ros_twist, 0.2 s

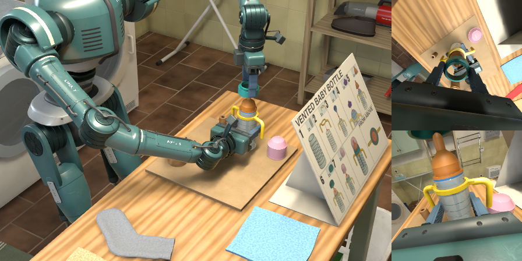R 529 129 959, 1 100 -7, 100 -1 -1, 56. L 529 119 1089, -1 -1 -100, 70 -71 0, 56. Base. Camera 1260 -1218 1951, -47 69 -55, 83 56 0

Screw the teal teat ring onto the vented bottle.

right_twist: {linear: {x: 0.000, y: 0.000, z: 0.000}, angular: {x: 0.00, y: 0.00, z: 0.00}}
right_gripper: {position: 0.047}
left_twist: {linear: {x: 0.004, y: 0.002, z: -0.100}, angular: {x: 0.00, y: 0.00, z: 0.00}}
left_gripper: {position: 0.046}
cmd_vel: {linear: {x: 0.000, y: 0.000}, angular: {z: 0.00}}
